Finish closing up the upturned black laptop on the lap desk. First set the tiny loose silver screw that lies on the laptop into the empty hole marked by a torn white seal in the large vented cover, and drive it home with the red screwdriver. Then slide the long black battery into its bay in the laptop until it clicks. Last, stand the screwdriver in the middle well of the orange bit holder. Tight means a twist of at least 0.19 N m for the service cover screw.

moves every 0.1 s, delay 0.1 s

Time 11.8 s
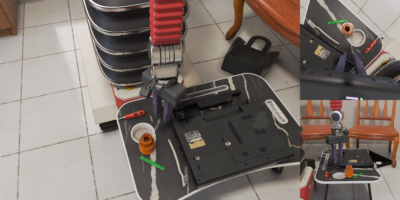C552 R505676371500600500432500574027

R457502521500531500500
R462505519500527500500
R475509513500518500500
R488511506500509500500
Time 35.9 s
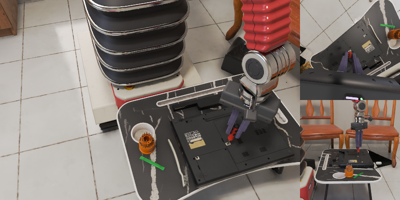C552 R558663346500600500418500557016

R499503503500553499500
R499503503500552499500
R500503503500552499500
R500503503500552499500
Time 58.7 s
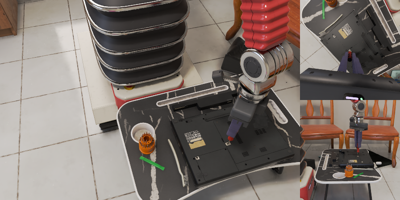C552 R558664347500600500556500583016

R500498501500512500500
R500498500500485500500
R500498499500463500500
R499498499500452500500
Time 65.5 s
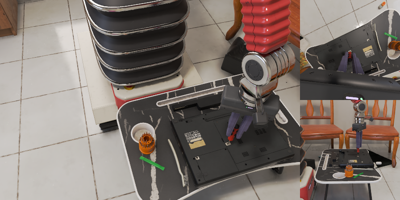C552 R559664345500600499406500534017

R498507503501533500500
R498507503500531500500
R498507503500531499500
R498508503500531500500
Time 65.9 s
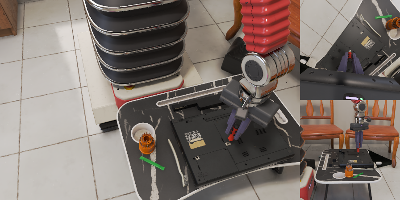C552 R558664346499600500429500571017

R499507503500531500500
R499506503500530500500
R499506503500530500500
R498505503500530500500
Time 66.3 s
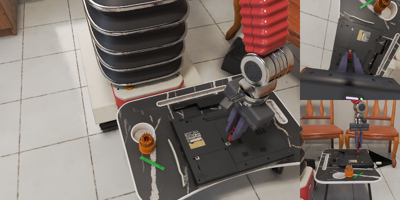C552 R558665346500600500465500594017

R499505503500530500500
R499505502500530500500
R499505502500530500500
R499505502500530500500
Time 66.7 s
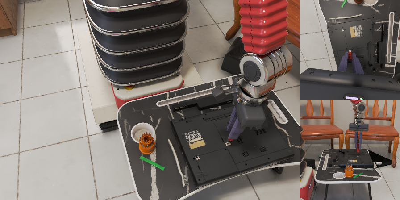C552 R558666347500600500505500600017

R499505502500530500500
R500505502500530500500
R500505502500530500500
R500505502500530501500
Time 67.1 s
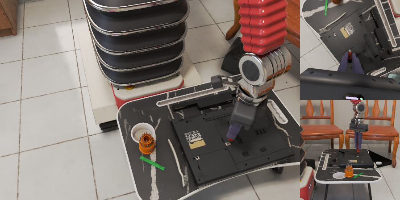C552 R558666347500600500545500589017

R499505502500530501500
R499505502500521500500
hold
hold
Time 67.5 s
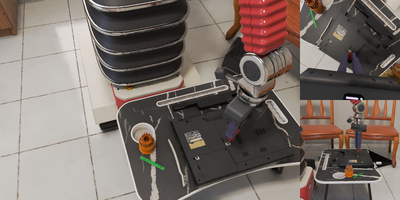C552 R558666347500600500572500570017

R499504502
hold
R499501501
R500498501
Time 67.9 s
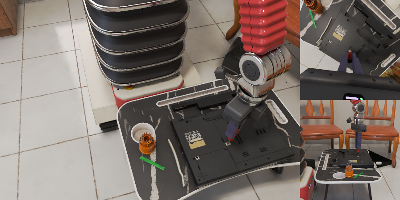C552 R558666347500600500572500569017

R499497500500485501500
R500497499500465501500
R500497498500452500500
R500497498500450500500
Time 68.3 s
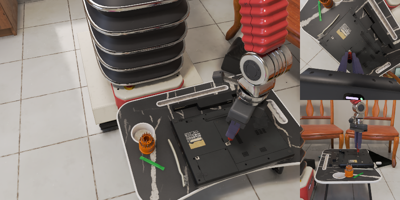C552 R558666347499600500548500588017

R499498498500450500500
R500498499500450500500
R500498499500450500500
R500498498500450500500
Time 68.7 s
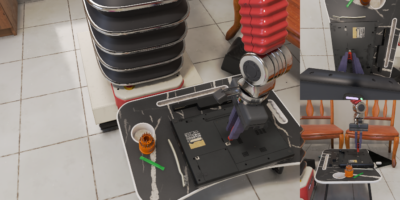C552 R558666347500600500480500598017

R500499498500449500500
R501499499500449500500
R501498499500450500500
R501498499500451500500
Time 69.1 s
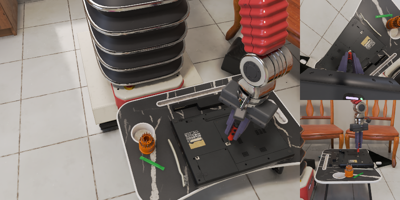C552 R558666346500600500421500561017

R501499500500465500500
hold
hold
R500498500500500500500
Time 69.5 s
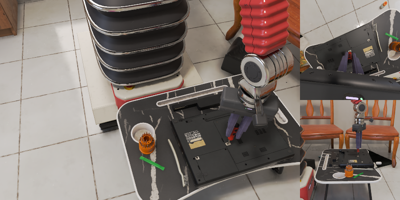C552 R559665346500600500403500525017

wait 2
R499501500
R499504501
R499505501500504500500
R499505502500510500500
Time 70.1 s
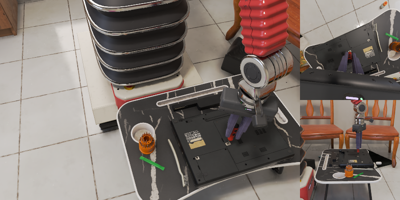C552 R559666346500600500403500526017

R499505502500519500500
R498505502500525500500
R498506502500529500500
R498506503500530500500
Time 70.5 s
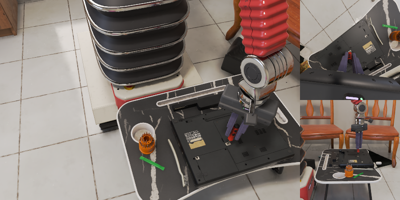C552 R558666346500600500414500551017

R498506503500530500500
R498506503500529500500
R498506503500529500500
R499506503500530500500
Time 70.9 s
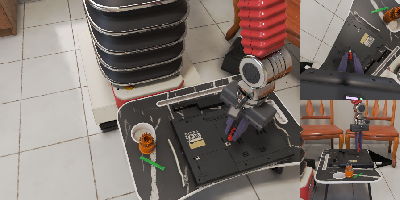C552 R558667346500600500441500581017

R499505503500530500500
R499505503500530501500
R498505503500529501500
R498505503500530500500
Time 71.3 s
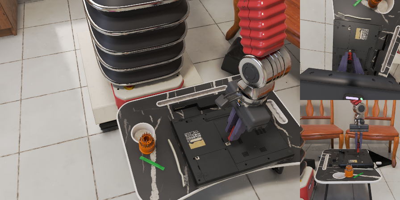C552 R558667347500600500478500598017

R499505502500530500500
R499505502500530500500
R499505503500530500500
R499506503500530500500
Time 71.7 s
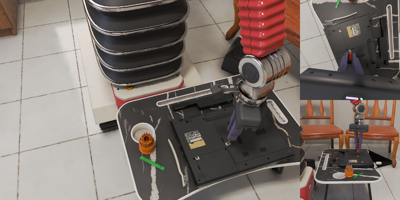C552 R558667347500600500518500598017

R499506503501530501500
R499506502501530501500
R499506503500530500500
R499506503500528500500
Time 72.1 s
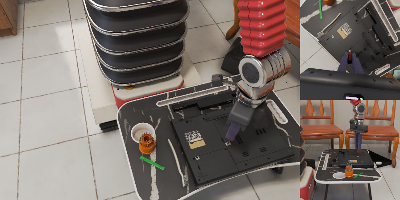C552 R558667347500600500556500583017

R499506503500518500500
R499506503500508501500
hold
hold
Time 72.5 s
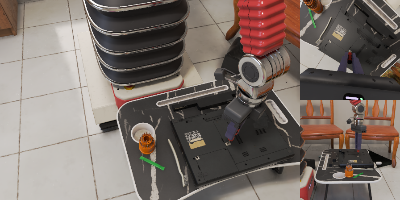C552 R558667347500600499572500569017

hold
hold
hold
hold
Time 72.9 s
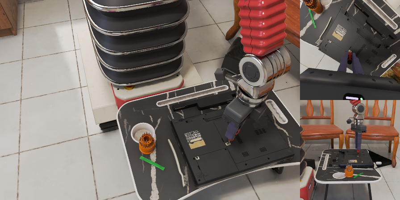C552 R559667347500600499572501569017

hold
hold
hold
hold
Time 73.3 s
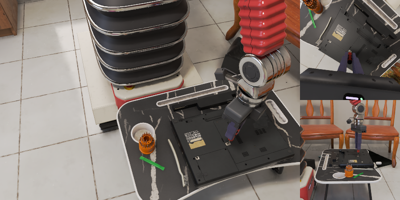C552 R559667347500600499572501569017

R499506502501504500500
R499506502501507500500
R499506503501506500500
hold
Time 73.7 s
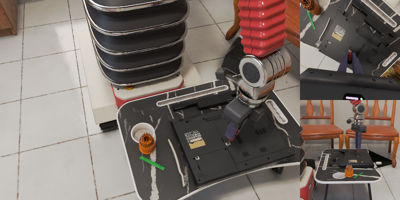C552 R559667347500600500576500565017

hold
R498500503
R498494503500499500500
R498489499500491500500
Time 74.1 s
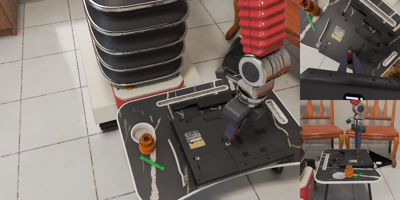C552 R558667348500600500576500564017

R499485495499480500500
R497488493499470500500
R496494492498464500500
R496498491498461500500
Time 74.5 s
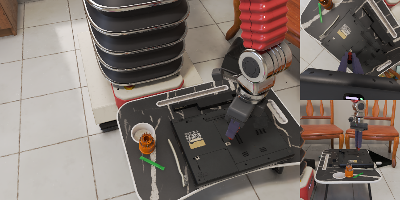C552 R557663346500600499553501585017

R496498491498461500500
R496498492498460500500
R496498492497460500500
R496498492497460501500
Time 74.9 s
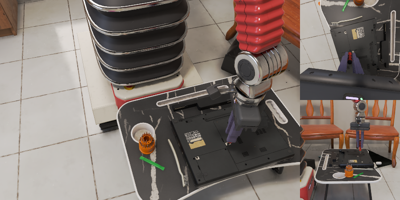C552 R556663342502600497500503600017

R496498491497460501500
R496498491497460502500
R496498492497461502500
R496498492497461502500
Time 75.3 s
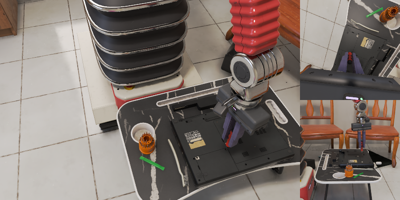C552 R554663339503600494447507584017

R496498491497460502500
R496499492496460502500
R496499492496460503500
R495498492496460503500
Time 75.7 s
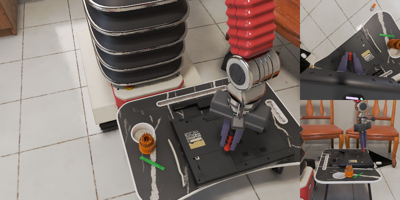C552 R552663336504600491410508543017

R495498491497460504500
R495498492496461504500
R496499493496462504500
R496500495494467503500
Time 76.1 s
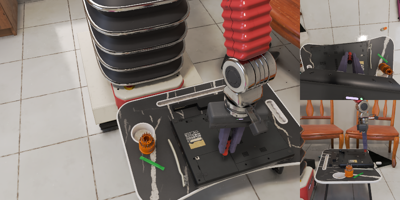C552 R551663332505599489401504489017

R496503497491473501500
R496507502487484497500
R496509505485494494500
R496507506486500494500
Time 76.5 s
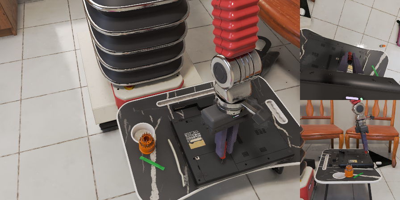C552 R549665332511597478409500458017

R497504505490501496500
R499501503495500498500
hold
hold
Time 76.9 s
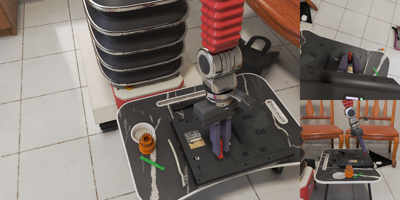C552 R548667333515593466409499458017

hold
R500500500500500499507
R499502501
R498503504501500500500
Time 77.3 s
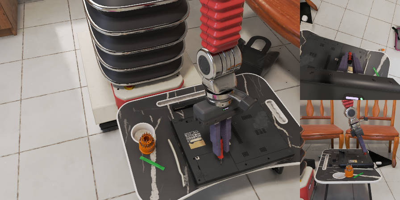C552 R548668333516593466409500458017

R497503507503500502500
R496505510506500503500
R494507512508500503500
R494510513509500504500
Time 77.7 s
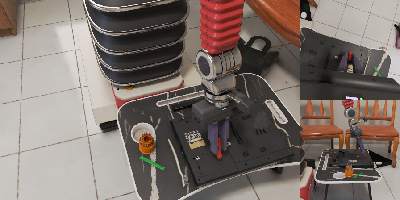C552 R547669336514595471409500458018

R494512513509500504500
R494513511509500504500
R495513510509500504500
R496513509509500504500
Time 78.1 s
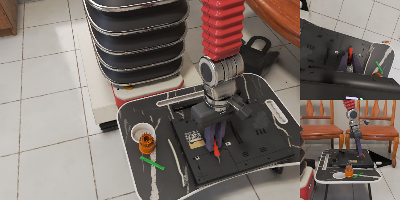C552 R545674341509598482409500458017

R497513507508500504500
R498512505508500504500
R498510504508500504500
R499506504507500503500
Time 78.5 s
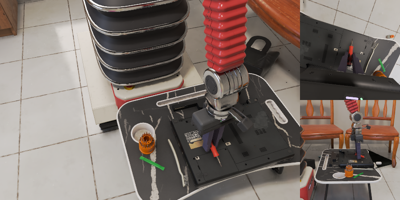C552 R544680343503600494409500458017

R499504503505500502500
R500501501503500501500
R500500500
hold
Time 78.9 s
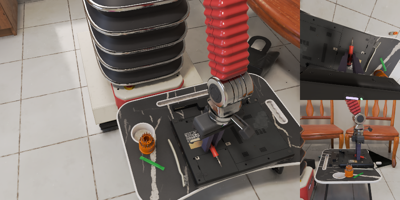C552 R543681344500600500409500458017

hold
hold
R500499500500500500510
R500499500500500500504
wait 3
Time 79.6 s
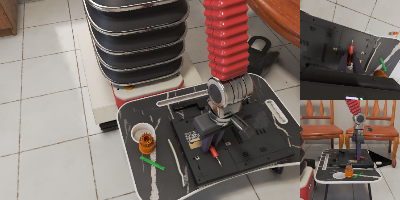C552 R543682344500600500409500458024

hold
hold
hold
R500495500
R500490500
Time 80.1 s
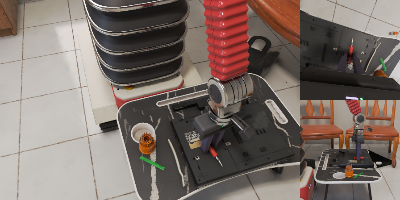C552 R543682344500600500409500458021

R500482503500503500531
R501475508500508500500
R504476516500517500500
R506487528500528500500
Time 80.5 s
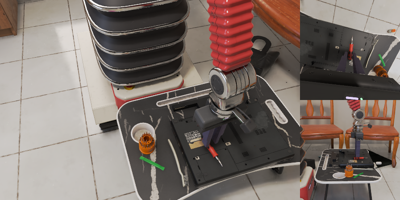C552 R544674346500600499406500465024

R507497537501536500500
R507500540501540500500
R508500539501540500500
R508500539501540500500
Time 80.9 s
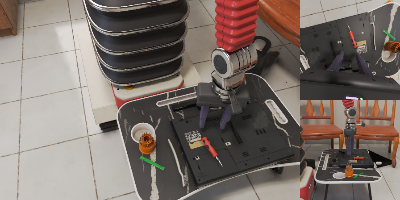C552 R546673360500600500401500514052

R508500539500540500500
R508500539500541500500
R508500540500540500500
R508500539501540499500
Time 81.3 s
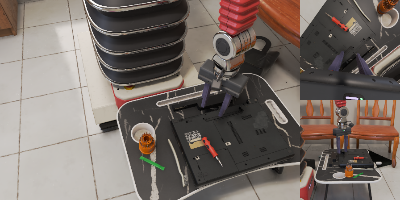C552 R550673376500600500424500565052

R507502537501538499500
R506506533500535500500
R505510525500525500500
R503513513500513500500
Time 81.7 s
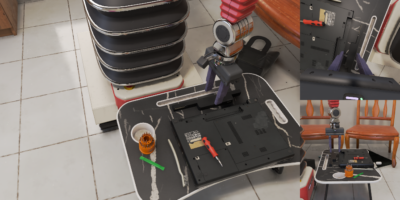C552 R552675390500600500465500594052

R501511504500505500500
hold
hold
R500499500
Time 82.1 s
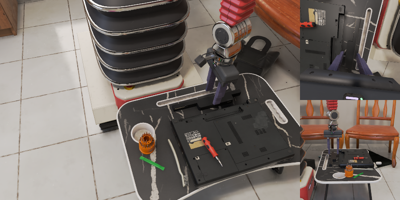C552 R553679392500600500473500596052

hold
hold
R499503501
R499507502
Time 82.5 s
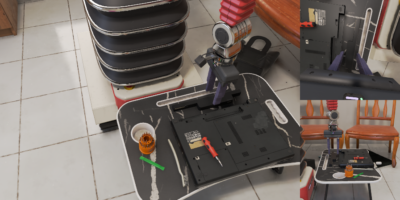C552 R553679392500600500472500596052

R499510502
R501510500
R501511500
R500511501
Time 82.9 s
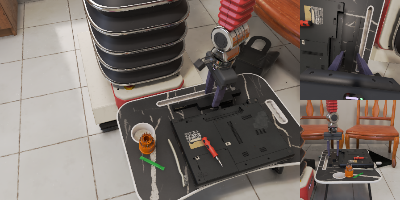C552 R553683392500600500472500596052

R500509500
R500507500
R500504500
R500501500
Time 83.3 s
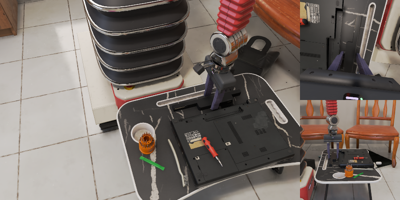C552 R553687393500600500472500596052

hold
R500499500500500500460
R500499500500500500460
R500499500500500500460
R500499500500500500460
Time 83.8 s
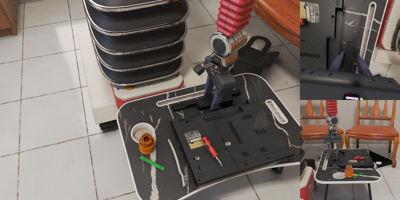C552 R553688393500600500472500596044

R500499500500500500460
R500499500500500500490
R500499500500500500490
R500499500500500500490
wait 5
R500494500
R500489499
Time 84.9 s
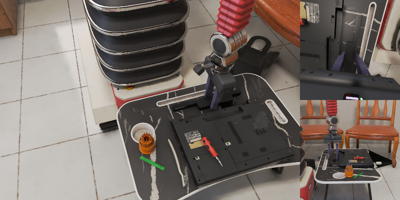C552 R553688393500600500472500596042

R501485494
R501486489500499500500
R502490483
R503495479
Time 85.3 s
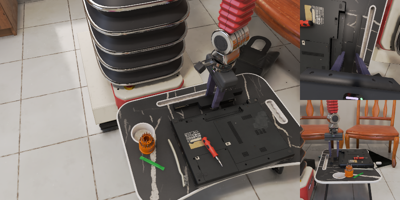C552 R553684390500600500472500596042

R503499481
R502500488
R502499494
hold
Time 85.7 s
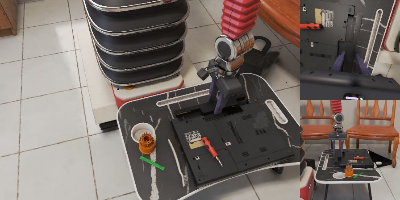C552 R554683384500600500472500596042

hold
hold
hold
R500499500
hold
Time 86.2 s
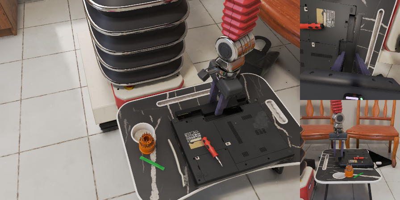C552 R554683383500600500471500596042

R501499499
R501498498
R501498497
R501498496
